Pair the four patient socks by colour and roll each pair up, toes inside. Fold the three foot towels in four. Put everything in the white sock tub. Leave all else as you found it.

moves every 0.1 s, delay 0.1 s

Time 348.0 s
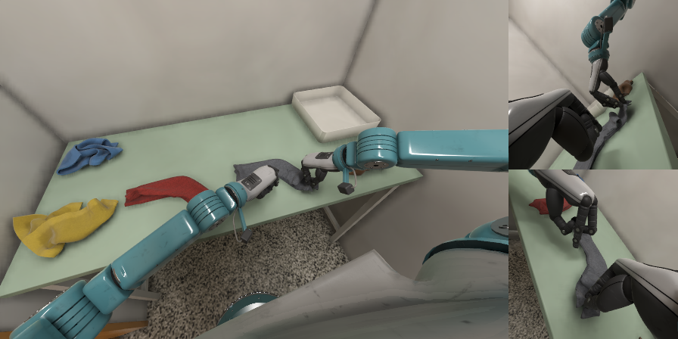C552 R541614324507600493432510572000t512539625i517551625m504551625e621545286 L514610319544579543443561445000t522456580i517453624m506456575e423597242 E478552

R487495513490499491500 L504502504
R486498515492500492500 L504502504500501500500
R485502516494500494500 L504502504
R484505517496500496500 L504501504
R486507516500500499500 L504501503
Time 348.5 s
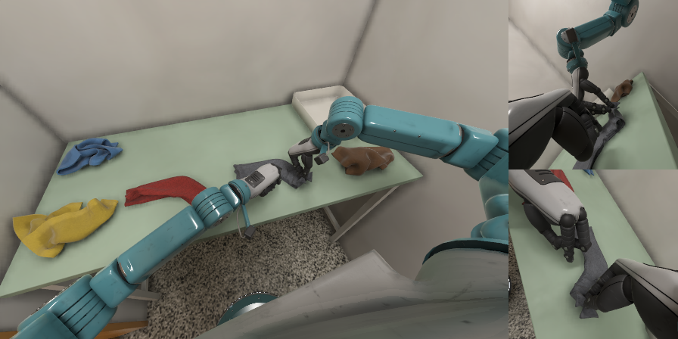C552 R535612330521595478434531568000t512539625i517551625m504551625e609559297 L517611321545579542443561446000t522456580i517453624m506456575e425596244 E478552

R490509512504500503500 L504501503
R494511507507500506500 L503501503
R497510504507501507500 L502501502
R498506502505500505500 L501500501
R499502501503500502500
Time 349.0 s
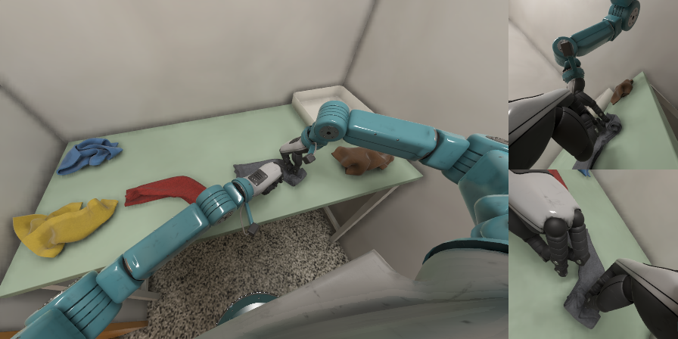C552 R530616336516597483433523570000t512539625i517551625m504551625e605563299 L518611323545579542443561446000t522456580i517453624m506456575e427596245 E478552

R500501500
hold
hold
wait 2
L501500501
L504501502501500499500
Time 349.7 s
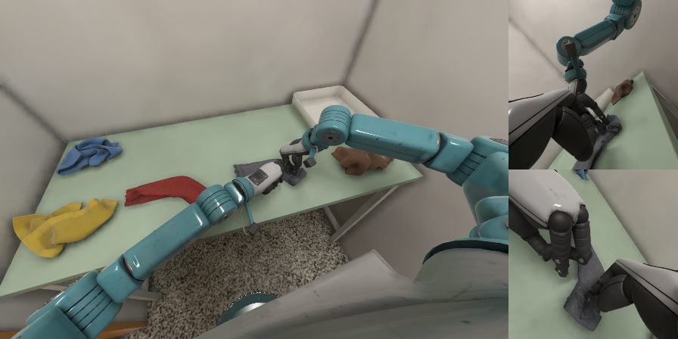C552 R530617336514598485432520571000t512539625i517551625m504551625e606563298 L518611323545579542443561446000t522456580i517453624m506456575e427596245 E478552

L507501504502500498500
L511502507504500496500
L514504509504500495500
L514506508504500496500
L510508506503500497500
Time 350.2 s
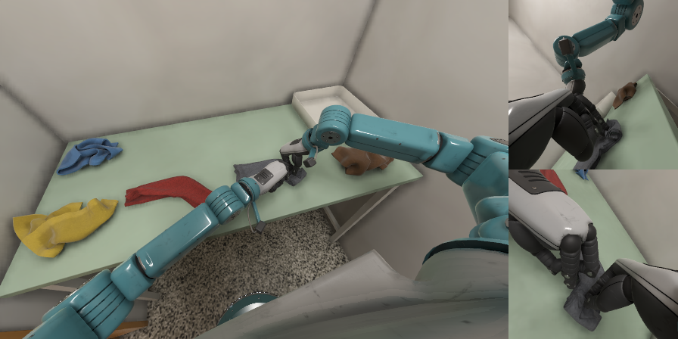C552 R530617336514598485432520571000t512539625i517551625m504551625e606563298 L524612327549574546446567449000t522456580i517453624m506456575e431596246 E478552

L506512504502500498500
L504515503502500498500
L502515501
L501512500
hold
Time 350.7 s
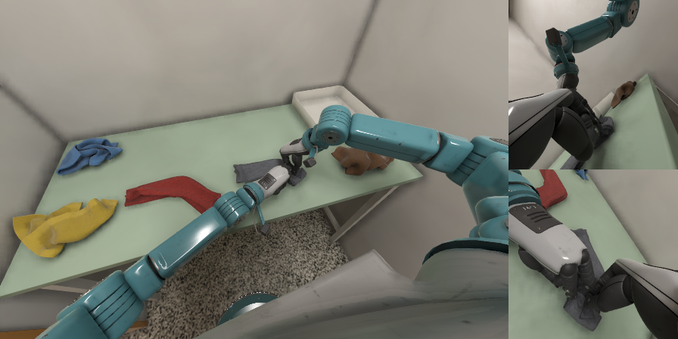C552 R530617336514598485432520571000t512539625i517551625m504551625e606563298 L526619328551571549449571452000t522456580i517453624m506456575e436597245 E478552

L500502500
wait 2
Rt505522492i502487495m500494497
R499499501500500501500t504508497i503498499m500503499
R499498501t503493499i502512501m500513500
R499498502501500501500t503487499i502517500m500515500
R499497502t502485499i502518498m500512500
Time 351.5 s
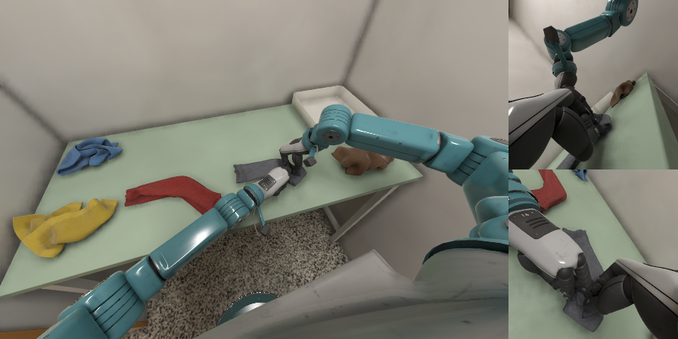C552 R529617337514598486432520571005t514537624i519555626m504559625e606563298 L526620328551571549449571452000t522456580i517453624m506456575e436598245 E478552

R499498502501500501500t500491500i502510499
R499498502501500501500t500497500i501503500m500502500
R499499501
hold
Ri500499500
hold
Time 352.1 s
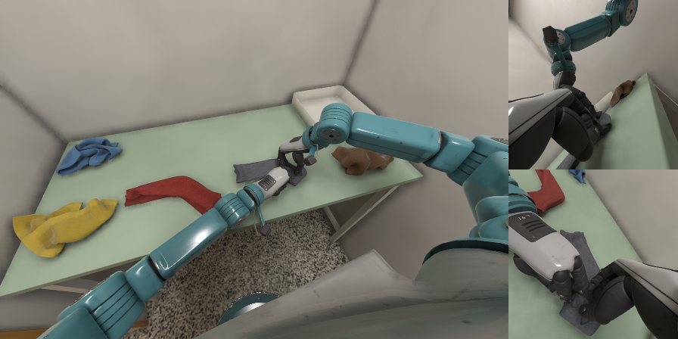C552 R529616338512598487432518571026t515526624i521567625m504567625e606563298 L526620328551571549449571452000t522456580i517453624m506456575e436598245 E478552

hold
R500499500500500501500
R501496500502500502500
R502492499504500503500
R503491498506501506500
R505492497508501508500
R507495495510500509500
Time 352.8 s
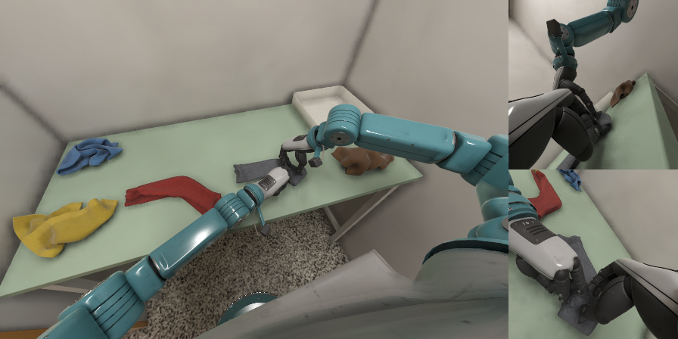C552 R529613337505600494432508572026t515526624i521567625m504567625e610560295 L526620328551571549449571452000t522456580i517453624m506456575e436598245 E478552

R508498492511500510500
R509500491511500510500
R509501491510500509500
R507502492507500507500
R505502493504500505500
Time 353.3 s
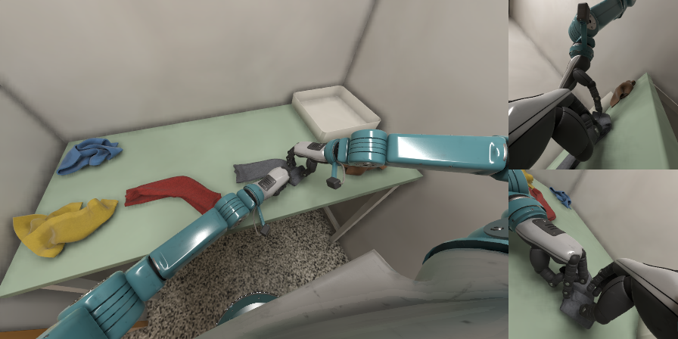C552 R533612334489599512432483572026t515526624i521567625m504567625e620550286 L526620328551571549449571452000t522456580i517453624m506456575e436598245 E478552

R503501496502500503500
hold
hold
hold
hold
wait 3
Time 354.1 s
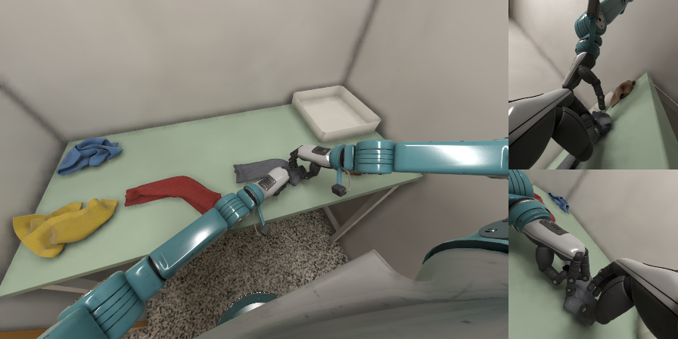C552 R534612333485598515433479571026t515526624i521567625m504567625e622546284 L526620328551571549449571452000t522456580i517453624m506456575e436598245 E478552

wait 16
R502500498
R504501495501499500500
R506502493502499500500
R507504493502500501500
R505508495502500502500
R502511497
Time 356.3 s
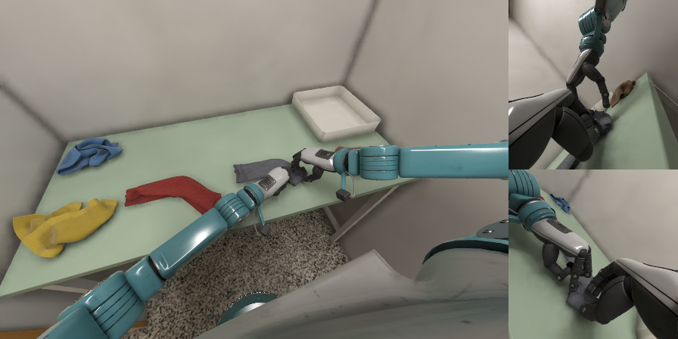C552 R536613330484597517433477570026t515526624i521567625m504567625e623543283 L526620328551571549449571452000t522456580i517453624m506456575e436598245 E478552

R499512500501500501500
R497511502
R497507504
R497504504
hold
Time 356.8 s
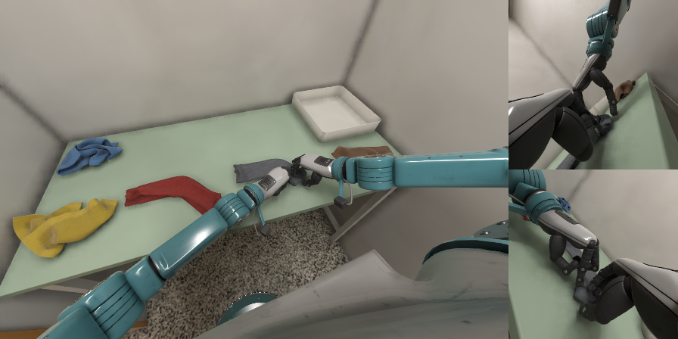C552 R535618331483597518433475570026t515526624i521567625m504567625e622547283 L526620328551571549449571452000t522456580i517453624m506456575e436598245 E478552

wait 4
R500501500
Rm500500501
R499501501
R499501501
R500501500
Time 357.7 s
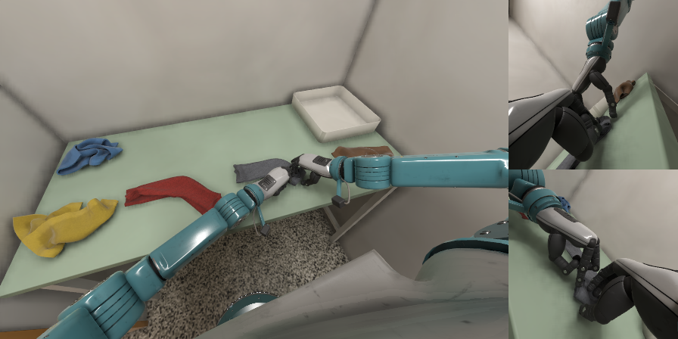C552 R535619331483597519433475570026t515526624i521567625m504567626e622548283 L526620328551571549449571452000t522456580i517453624m506456575e436598245 E478552

hold
R500501500
hold
R500502500m499501500
hold
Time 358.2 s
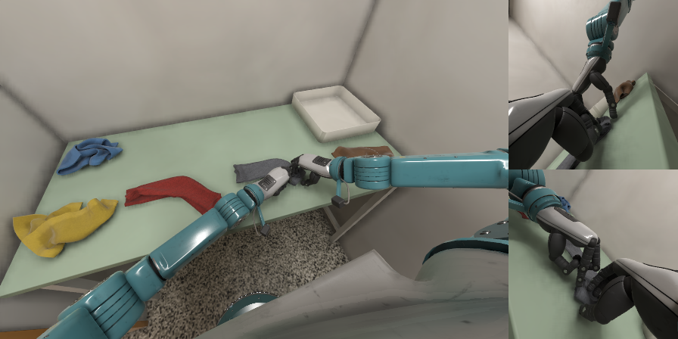C552 R535619331483597519433475570026t515526624i521567625m504567626e622548283 L526620328551571549449571452000t522456580i517453624m506456575e436598245 E478552

R500501500
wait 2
Ri500500501m501500500
Rt500503500i500498501m501496500
R499500501t500505500i500495500m500495500
R498500502i500493500m500495500
R498500502t500504500i500493500m500495500
R499500502t500504500i500494500m500495500
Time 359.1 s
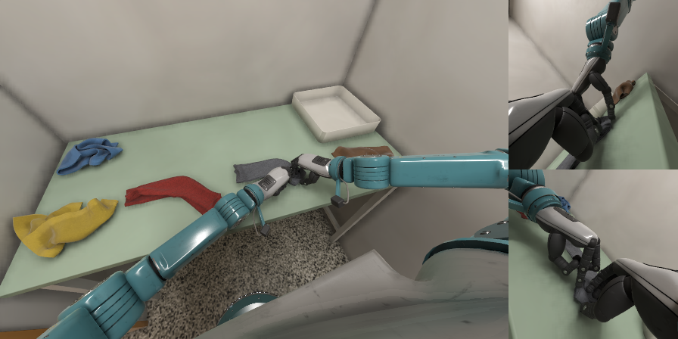C552 R534619332483597519433475570018t515530624i521563626m504563625e622549283 L526620328551571549449571452000t522456580i517453624m506456575e436598245 E478552

R499501502t500504500i500493499m500495500
R498501502t500504500i500493499m500495500
R498500502t500504500i500493500m500495500
R498500502t500505500i500494500m500495500
R499501501t500505500i500493498m500494500
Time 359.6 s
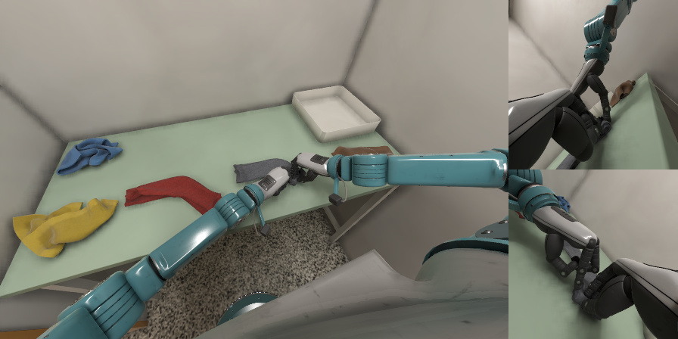C552 R534619333483597519433475570005t516535624i521554626m504556626e621550284 L526620328551571549449571452000t522456580i517453624m506456575e436598245 E478552

R500502500t500505500m500494500
Rt500507499m500494499
Rt500508499i499499500
Rt500508498i499496499
Rt501516494i498490496m501495497
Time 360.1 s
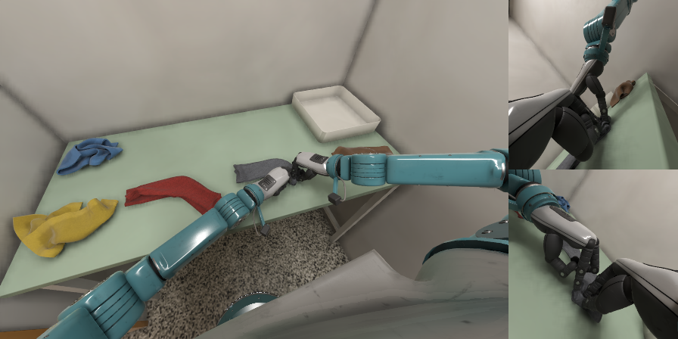C552 R533619333483597519433475570000t515538626i522551626m504549626e621550284 L526620328551571549449571452000t522456580i517453624m506456575e436598245 E478552

Rt502523491i498485494m501492496
Rt502524491i498485494
hold
Rm501492496
hold
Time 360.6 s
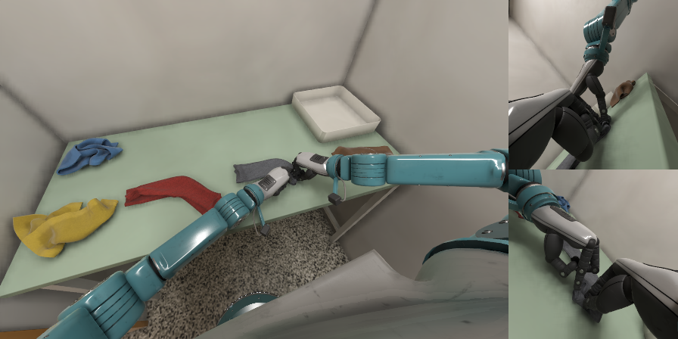C552 R533619333483597519433475570000t514538625i517550625m504549626e621550284 L526620328551571549449571452000t522456580i517453624m506456575e436598245 E478552

Rt504524490i502485494
L499498500
L498494499499499501500
L495490497498499502500
L492487495497500503500
Rm500492496 L488486494496500504500
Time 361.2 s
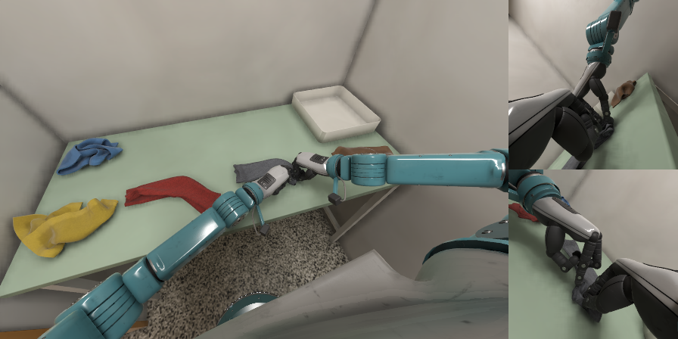C552 R533619333483597519433475570000t515539625i521548625m504549626e621550284 L525617327550573548448569450000t522456580i517453624m506456575e435598245 E478552

L486486492496500504500
L483488490496500504500
L482490490496500504500
Rt502524490 L484494492496500504500
L488497494
